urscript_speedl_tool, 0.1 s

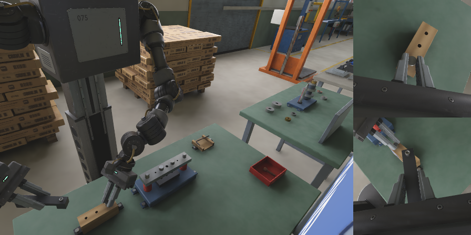R -346 518 324, 70 71 4, 6 0 -100, 24. L -191 604 384, -34 79 -51, -83 0 55, 16. Base. Camera 670, 3 55 83, 100 -6 0

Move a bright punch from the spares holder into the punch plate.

speedl(in_tool([0.000, 0.000, 0.000, 0.00, 0.00, 0.00]), a=5) # right
rq_move(254) # right
speedl(in_tool([0.072, 0.001, -0.098, 0.00, 0.00, 0.00]), a=5) # left
rq_move(255) # left
set_base([0.000, 0.000, 0.00])
